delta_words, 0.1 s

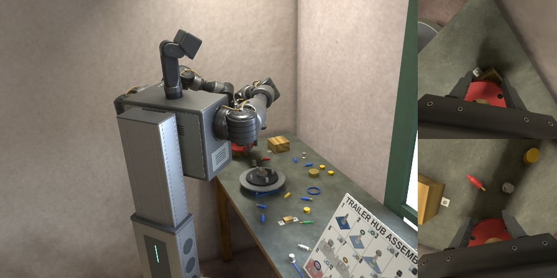R 144 903 1788, 1 100 -1, -57 0 -82, 60. L 30 903 1867, -2 100 1, 57 0 82, 60. Base. Camera 971, -4 43 90, 100 9 0

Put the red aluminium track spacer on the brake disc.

R left 2 up 27 near 14 tipleft 1 close 1 L right 9 up 26 near 21 tipright 1 close 1 B500500500
